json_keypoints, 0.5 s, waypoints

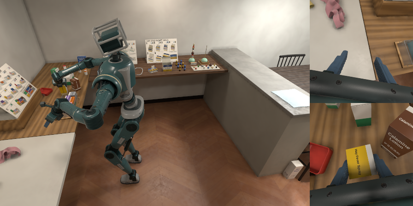R 644 -280 886, 23 -58 -78, -93 -36 -1, 56. L 411 349 993, 63 -9 -77, -14 -99 0, 66. Base. Camera -283 1212 1776, 2 -81 -58, -100 -3 1
{"right": {"points": [616.6, -210.0, 979.3, 679.6, -266.6, 886.2, 608.8, -293.5, 885.4]}, "left": {"points": [335.3, 359.5, 1085.9, 404.8, 306.2, 993.2, 417.3, 391.4, 993.6]}, "base": [0.0, 0.0, 0.000]}

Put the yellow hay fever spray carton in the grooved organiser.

{"right": {"points": [613.5, -209.6, 1002.8, 673.9, -265.7, 909.7, 613.6, -291.4, 909.1]}}
